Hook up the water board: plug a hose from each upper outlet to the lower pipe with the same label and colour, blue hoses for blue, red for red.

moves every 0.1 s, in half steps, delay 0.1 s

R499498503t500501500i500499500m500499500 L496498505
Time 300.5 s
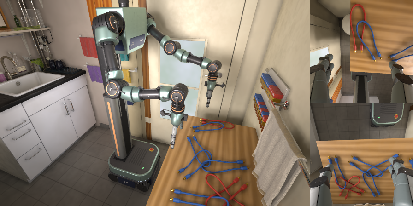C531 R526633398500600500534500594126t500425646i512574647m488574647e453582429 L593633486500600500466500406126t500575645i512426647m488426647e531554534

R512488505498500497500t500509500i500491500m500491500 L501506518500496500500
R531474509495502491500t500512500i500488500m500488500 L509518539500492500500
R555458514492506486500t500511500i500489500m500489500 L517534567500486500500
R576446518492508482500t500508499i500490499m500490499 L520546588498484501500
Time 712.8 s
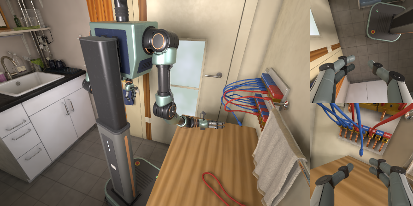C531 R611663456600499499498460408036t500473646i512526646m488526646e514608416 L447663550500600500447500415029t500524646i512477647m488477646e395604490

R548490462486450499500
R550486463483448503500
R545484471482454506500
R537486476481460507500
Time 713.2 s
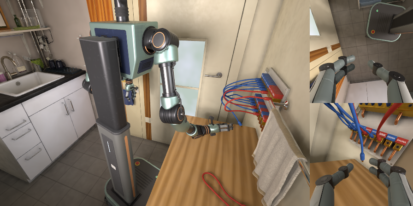C531 R621661450594502533530450419036t500473646i512526646m488526646e523601398 L447663550500600500447500415029t500524646i512477647m488477646e395604490

R526488485485470506500
R520490490490478506500
R509492495493488504500
hold
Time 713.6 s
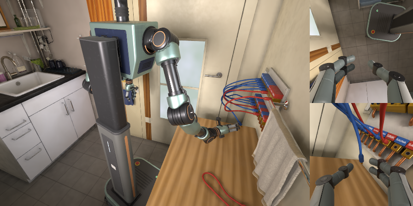C531 R626659448587510548545445429036t500473646i512526646m488526646e529595390 L447663550500600500447500415029t500524646i512477647m488477646e395604490

hold
R498498501
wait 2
R500500500
R501500502
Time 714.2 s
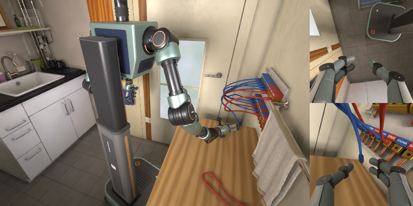C531 R625659448587510548545445430036t500473646i512526646m488526646e529595390 L447663550500600500447500415029t500524646i512477647m488477646e395604490

hold
hold
hold
R515500510498498497500
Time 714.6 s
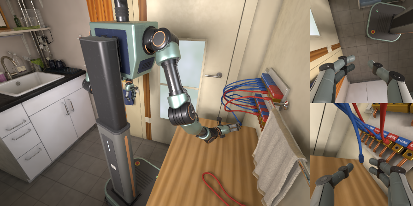C531 R626660448587510548545445430036t500473646i512526646m488526646e530595391 L447663550500600500447500415029t500524646i512477647m488477646e395604490

R532500523497496495500
R543500530497498495500
R545502529498498497500
R538502524
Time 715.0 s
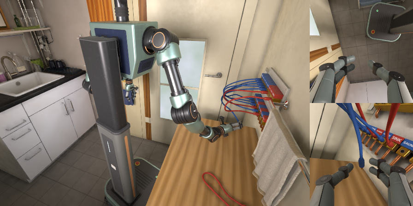C531 R634660453586508550545442432036t500473646i512526646m488526646e535598398 L447663550500600500447500415029t500524646i512477647m488477646e395604490

R529502518
R515500510
hold
hold
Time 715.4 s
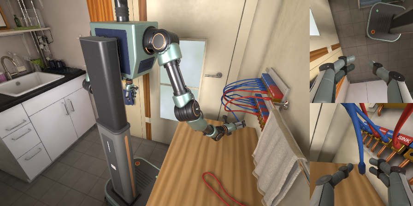C531 R638661456586508550545442432036t500473646i512526646m488526646e538599402 L447663550500600500447500415029t500524646i512477647m488477646e395604490

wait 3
R497496499501500497500t500505500i500495500m500495500
R495496499500498496500
Rt500505500
R496498498t500505500i500495500m500495500
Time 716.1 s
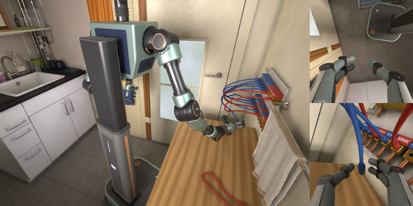C531 R638660456586506551544442432030t500476646i512523646m488523646e538599402 L447663550500600500447500415029t500524646i512477647m488477646e395604490

Rt500505500i500495500m500495500
Rt500505500
Rt500505500i500495500m500495500
Rt500505500i500495500m500495500
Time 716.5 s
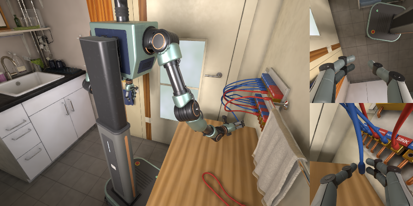C531 R637660455586506551544441432019t500482645i512518646m488518646e538599402 L447663550500600500447500415029t500524646i512477647m488477646e395604490

Rt500505500i500495500m500495500
Rt500499500i500495500m500500499
Rt500502499i500499500m500498499
Rt500516493i500490496m500488495
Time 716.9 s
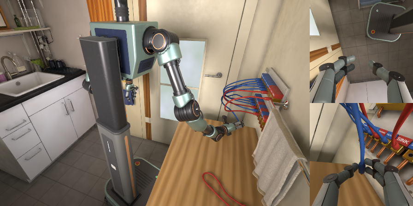C531 R637660455586506551544441432013t500484646i512514647m488516647e538599402 L447663550500600500447500415029t500524646i512477647m488477646e395604490

Rt500529484i500481490m500478490
Rt500536477i500473485m500471485
Rt500534478
hold
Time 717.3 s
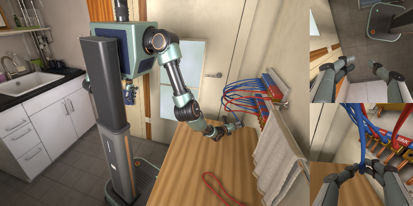C531 R637660455586506551544441432009t500487644i512512646m488514646e538599402 L447663550500600500447500415029t500524646i512477647m488477646e395604490

hold
R499498498
R498498497 B501501500
R499498494 B502502500
R499498491 B504503500
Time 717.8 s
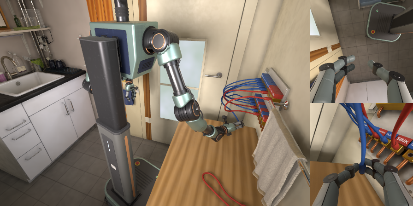C531 R637660455586506551544441432009t500488644i512512646m488514646e538599402 L447663550500600500447500415029t500524646i512477647m488477646e395604490

R498498489 B505504500
R498498485 B506505500
R499498482 B507506500
R498498478 B508507500
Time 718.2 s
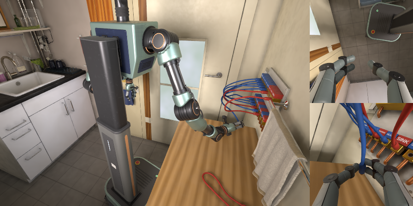C531 R637660455586506551544441432009t500488644i512512646m488514646e538598403 L447663552500600500447500415029t500524646i512477647m488477646e395604492

R500498477 B509507500
R499498475 B510508500
R499496475 B511509500
R499498470 B512510500
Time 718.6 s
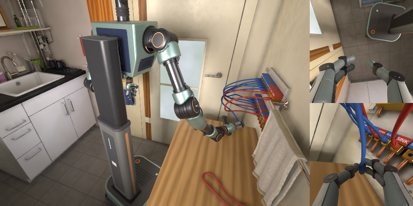C531 R637660455586506551544441432009t500488644i512512646m488514646e538597407 L447663558500600500447500415029t500524646i512477647m488477646e395604498

R499498470 B513510499
R499498468 B513510499
R499498468 B513510500
R500498465 B513511500
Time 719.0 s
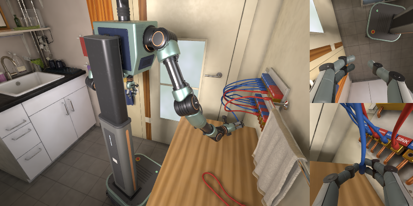C531 R637660455586506551544441432009t500488644i512512646m488514646e538596410 L447663564500600500447500415029t500524646i512477647m488477646e395604504

R498498466 B514511500
R499498463 B514511500
R499496468 B514511500
R499498468 B513511500
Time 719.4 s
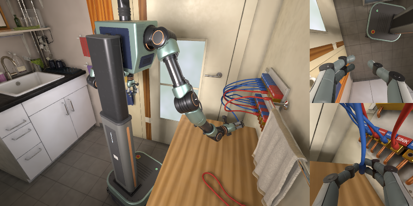C531 R638660455586506551544441432009t500488644i512512646m488514646e539594416 L447663572500600500447500415029t500524646i512477647m488477646e395604512

R499498468 B513511500
R499498468 B513510500
R499498468 B512510499
R500498472 B511509499
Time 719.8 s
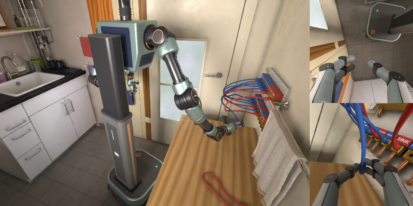C531 R638660456586506551544441432009t500488644i512512646m488514646e540593421 L447663578500600500447500415029t500524646i512477647m488477646e395604518

R499498475 B510508500
R497496476 B510508500
R497498476 B509507500
R499498479 B508506500
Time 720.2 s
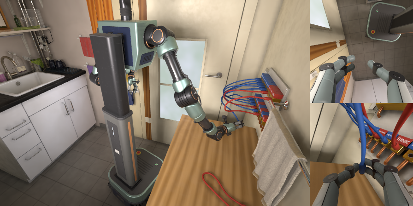C531 R638660456586506551544441432009t500488644i512512646m488514646e540592425 L447663583500600500446500416029t500524646i512477647m488477646e395604523

R500498484 B507505500
R501500486 B506505500
R498498489 B504504500
R498496492 B503503500
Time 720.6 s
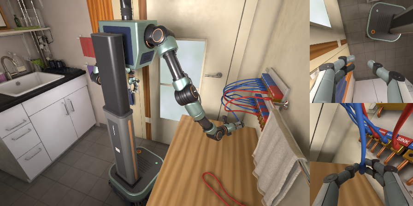C531 R638660456586506551544441432009t500488644i512512646m488514646e541592430 L447663588500600500446500416029t500524646i512477647m488477646e395604528

hold
hold
hold
hold
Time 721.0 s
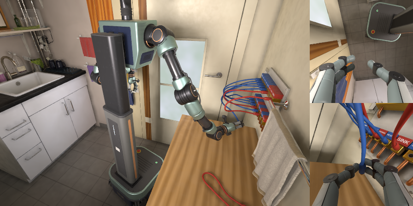C531 R637660456586506551544441432009t500488644i512512646m488514646e541592430 L447663588500600500446500416029t500524646i512477647m488477646e395604528

Re497500490 L498504501
R498496501e494502478 L498514501e500514500
Re494502466 L498522501e500522500
Re494502462 L497526499e500528500
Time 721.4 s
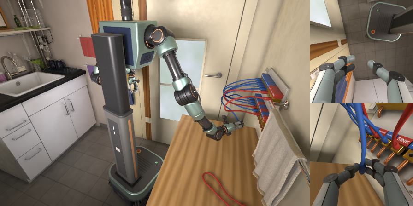C531 R638660456586506550544441432009t500488644i512512646m488514646e540592428 L447665588500600500446500416029t500524646i512477647m488477646e395605528

R497496499e496504458 L497532499e500534500
Re500502456 L497536499e500538500
Re503502459 L498540501e500542500
Re505502462 L498540501e500542500
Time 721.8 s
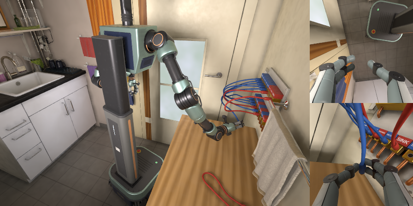C531 R637660455586506550544441432009t500488644i512512646m488514646e539593420 L447671588500600500446500416029t500524646i512477647m488477646e395612528

Re508500467 L498538501e500540500
R498498501e510500473 L498534501e500536500
Re511500479 L498530501e500532500
Re510500485 L500524500e500524500
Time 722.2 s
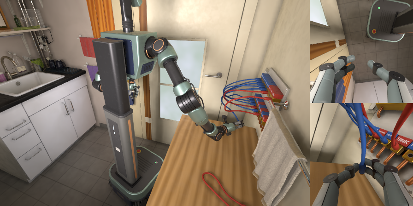C531 R637660456586507551544441432009t500488644i512512646m488514646e541593413 L447680588500600500446500416029t500524646i512477647m488477646e395620528

R498498501 L500516500e500516500
Le500508500
L498502501
hold
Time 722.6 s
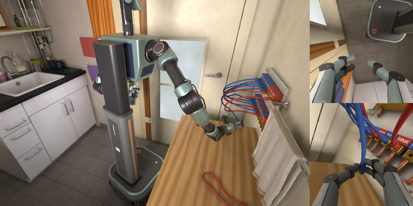C531 R638660456586506550544441432009t500488644i512512646m488514646e542592410 L447683588500600500446500416029t500524646i512477647m488477646e395624528

hold
R490498483493502488500
R480494463483502475500
R472490442474504464500
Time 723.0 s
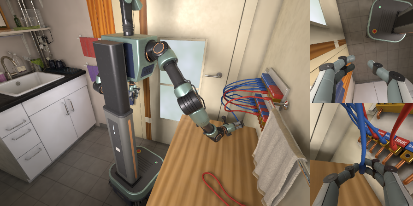C531 R636660452587502550538434435009t500488644i512512646m488514646e541594410 L447683588500600500446500416029t500524646i512477647m488477646e395624528

R471482436467504457500
R479466449461500454500
R492448470456496454500
R503436493453492456500
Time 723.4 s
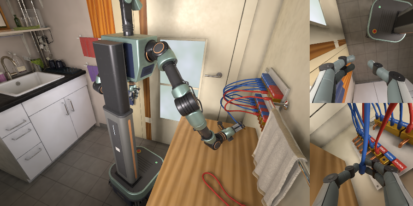C531 R632653442585489551514411457009t500488644i512512646m488514646e539593409 L447683588500600500446500416029t500524646i512477647m488477646e395624528

R512436509450490460500
R522442517452488463500t500531481i500475487m500473487
R529454518460488468500t500526486i500480490m500477490
R536468506472492480500t500524487i500481491m500479491
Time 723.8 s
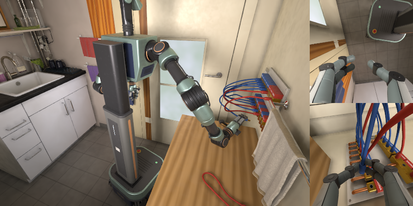C531 R635643444578486561494401486009t500488644i512513646m488514646e545585407 L447683588500600500446500416029t500524646i512477647m488477646e395624528

R538482498484496489500
R525490495
R508496498
hold
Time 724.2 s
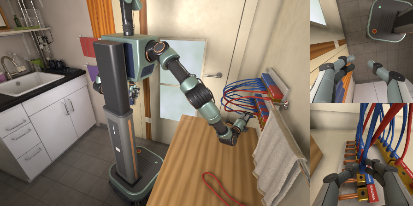C531 R642639444575487564486401496009t500488644i512513646m488515646e550583409 L447683588500600500446500416029t500524646i512477647m488477646e395624528

hold
hold
R498498501
R502498499
R509498495
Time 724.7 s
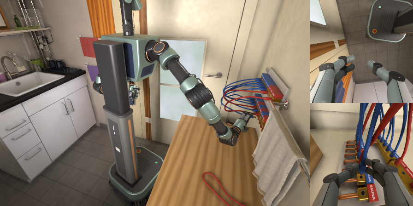C531 R642640444576487564487401495009t500488644i512513646m488515646e550583409 L447683588500600500446500416029t500524646i512477647m488477646e395624528

R514496492499498498500
R517496490
R516496493497498499500
R515498494
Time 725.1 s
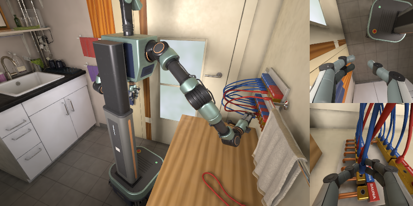C531 R644639442575487565486401496009t500488644i512513646m488515646e550586410 L447683588500600500446500416029t500524646i512477647m488477646e395624528

R513496495500500500500
R513498495
R516496495500502500500
R523496491t500527484i500478489m500477489
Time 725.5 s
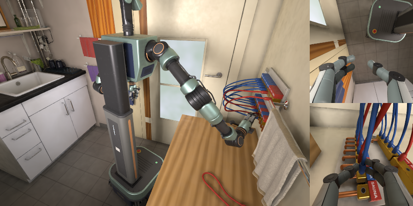C531 R648639441575487565486401496009t500488644i512513646m488514646e552588413 L447683588500600500446500416029t500524646i512477647m488477646e395624528

R528498488t500530482i500475488m500474488
R529498490t500533479i500473486m500472486
R531498489500504500500
R535498488
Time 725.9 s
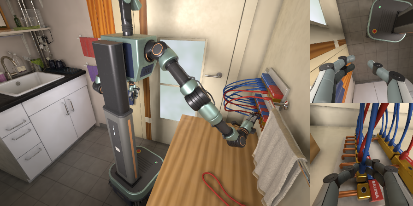C531 R650639440575487565486401496008t500488644i512513646m488514646e553592417 L446683589500600500446500416029t500524646i512477647m488477646e395624528

R531498489
hold
R523496491
R511496496
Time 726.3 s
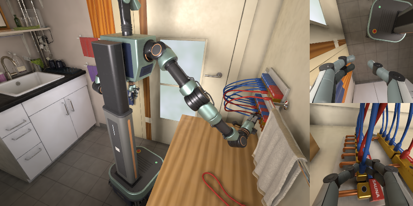C531 R651639440574487565486401496008t500488644i512513646m488514646e553593418 L446684589501600500446500416029t500524646i512477647m488477646e395624528

R502498499500502500500
R494498501500500500500
R491496501
R491496501
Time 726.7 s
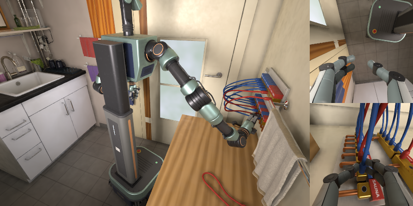C531 R650639440575487565486401496008t500488644i512513646m488515646e553590414 L447683588500600500446500416029t500524646i512477647m488477646e395624528

R494496501500498500500
hold
hold
hold
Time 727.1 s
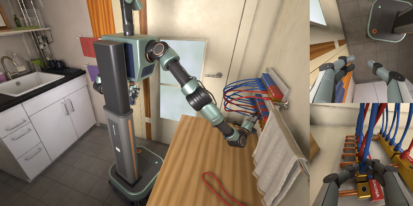C531 R650639440575487565486401496008t500488644i512513646m488515646e553590414 L447683588500600500446500416029t500524646i512477647m488477646e395624528

R496496500t500528483i500476488m500475488
R499496498t500512493i500490494m500488494
Rt500492500i500507499m500505499
Rt500485501i500513500m500511500
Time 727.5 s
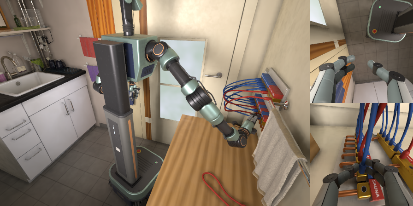C531 R650639440574487566486401496010t500487644i512513646m488515646e553590415 L447683588500600500446500416029t500524646i512477647m488477646e395624528

Rt500484502i500514501m500513501
Rt500489502i500510501m500509501
R497498499t500496501i500503501m500504501
R493498497t500501500
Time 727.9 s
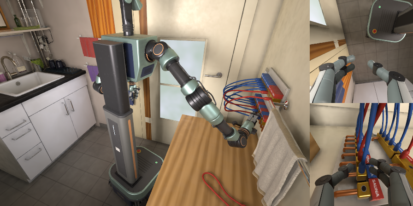C531 R650639439574487566486401496037t500472645i512526646m488526646e553590415 L447683588500600500446500416029t500524646i512477647m488477646e395624528

R486500492t500501500m500499500
R479500484m500499500
R474502480
R467502475
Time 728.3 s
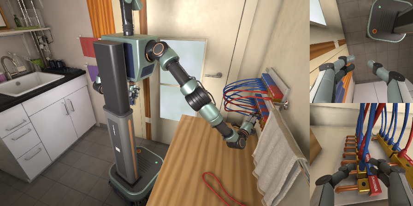C531 R647640437574487566486401496036t500473645i512526647m488526647e551589413 L447683588500600500446500416029t500524646i512477647m488477646e395624528

R452504466504502500500
R436504459512504500500
R421496473531508500500
R418484495547512500500
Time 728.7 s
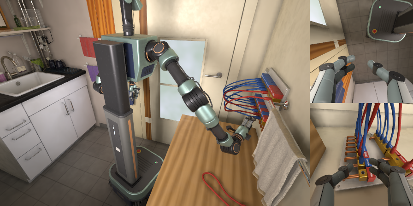C531 R637641430576484563487401491036t500473645i512526647m488526647e547588410 L447683588500600500446500416029t500524646i512477647m488477646e395624528

R429476514552514502500
R443474525548512502500
R461478525537510504500
R476484519525508504500
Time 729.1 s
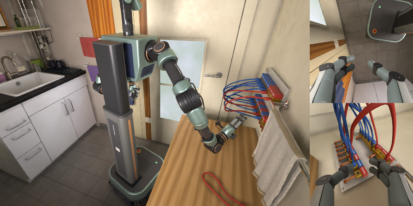C531 R624636432581466547485410459036t500473645i512526647m488526647e539587405 L447683588500600500446500416029t500524646i512477647m488477646e395624528

R488490512515504502500
hold
hold
hold
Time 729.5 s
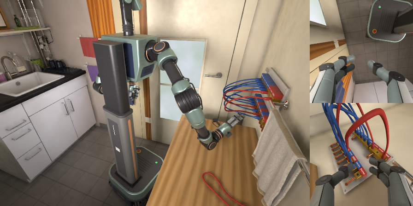C531 R622635434583463541486414451036t500473645i512526647m488526647e537586404 L447683588500600500446500416029t500524646i512477647m488477646e395624528

R498498501
R498494501 L498496501
R498480501e500480500 L498482501e500482500
R498462501e500464500 L498464501e500464500
R498450501e502450499 L498452501e500452500
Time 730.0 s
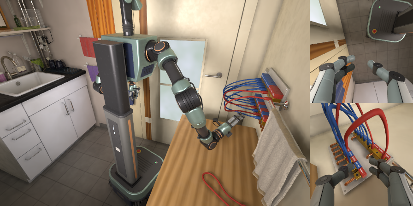C531 R622632434583463541486414451036t500473645i512526647m488526647e538582404 L447681588500600500446500416029t500524646i512477647m488477646e395621528

R498450501e502450499 L498452501e500454500
R498456501e498458501 L498458501e500456500
R498468501e495472503 L498470501e500464500
hold
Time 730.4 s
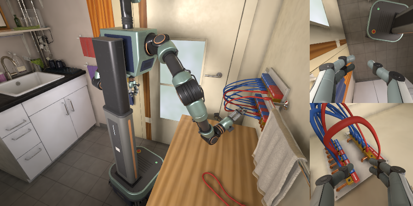C531 R622624434583463541486414451036t500473645i512526647m488526647e538575404 L447672588500600500446500416029t500524646i512477647m488477646e395614528

hold
hold
hold
R498498501
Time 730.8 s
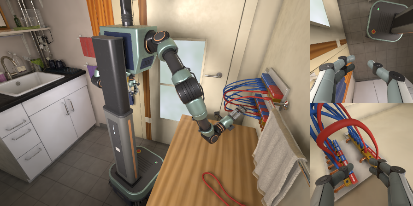C531 R622622434583463541486414451036t500473645i512526647m488526647e537574404 L447671588500600500446500416029t500524646i512477647m488477646e395612528

B499500499
B494497497
B486493494
B476487491
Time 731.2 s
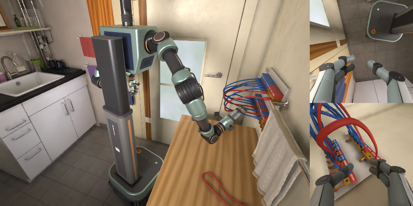C531 R621622431583463541485414452036t500473645i512526647m488526647e536574401 L447671586500600499446499416029t500524646i512477647m488477646e395612526

B467483487
B459479483
B453477480
B447474478
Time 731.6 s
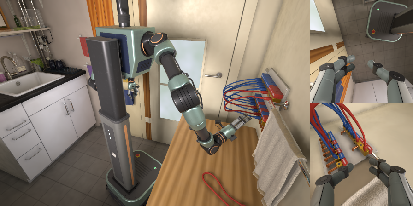C531 R616623409585463537483414452036t500473645i512526647m488526647e531574387 L448671571500600500443500418029t500524646i512477647m488477646e393611516

B443472476
B439470474
B435468473
B435469473
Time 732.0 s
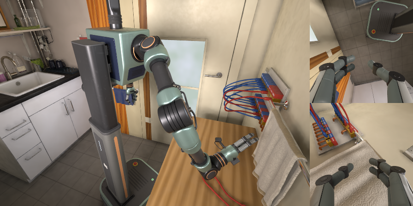C531 R602623367588463531480414454036t500473645i512526647m488526647e513574348 L447671542500600500436500423029t500524646i512477647m488477646e388612489

B435469473
B435468473
B440470475
B443472476
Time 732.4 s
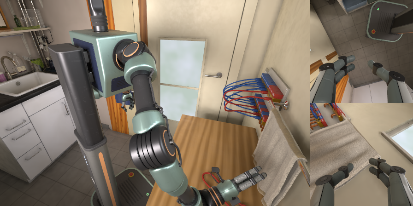C531 R584623327590463524476414455036t500473645i512526647m488526647e495574315 L444671513500600500431500428029t500524646i512477647m488477646e381611465

B448474478
B453476480
B460480483
B468485487
